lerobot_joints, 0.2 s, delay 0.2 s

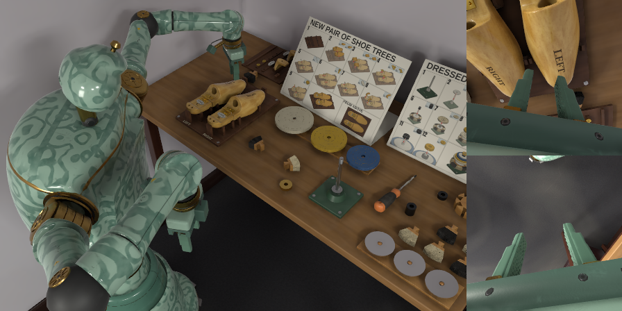R joints 143 49 -107 130 -89 104 -133, 338 -186 1120, -1 0 -100, 7 100 0, 53. L joints 67 102 -67 88 128 -99 41, 319 643 965, 0 -2 -100, -42 91 -2, 31. Torso joints 301. Base. Camera 563 -780 1982, -13 70 -71, 99 13 -6
{"right_j1.pos": 143.1, "right_j2.pos": 48.9, "right_j3.pos": -107.2, "right_j4.pos": 129.6, "right_j5.pos": -89.3, "right_j6.pos": 104.1, "right_j7.pos": -133.3, "right_grip.pos": 48, "left_j1.pos": 67.3, "left_j2.pos": 102.1, "left_j3.pos": -67.3, "left_j4.pos": 87.9, "left_j5.pos": 127.8, "left_j6.pos": -98.7, "left_j7.pos": 41.5, "left_grip.pos": 28, "t1.pos": 300.8, "forward.pos": 0.0, "left.pos": 0.0, "turn_left.pos": 0.0}

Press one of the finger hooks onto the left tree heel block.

{"right_j1.pos": 143.1, "right_j2.pos": 48.8, "right_j3.pos": -107.2, "right_j4.pos": 129.6, "right_j5.pos": -89.3, "right_j6.pos": 104.1, "right_j7.pos": -133.3, "right_grip.pos": 48, "left_j1.pos": 69.0, "left_j2.pos": 92.8, "left_j3.pos": -65.5, "left_j4.pos": 73.4, "left_j5.pos": 125.8, "left_j6.pos": -103.3, "left_j7.pos": 3.9, "left_grip.pos": 34, "t1.pos": 300.7, "forward.pos": -0.1, "left.pos": -0.2, "turn_left.pos": 0.0}
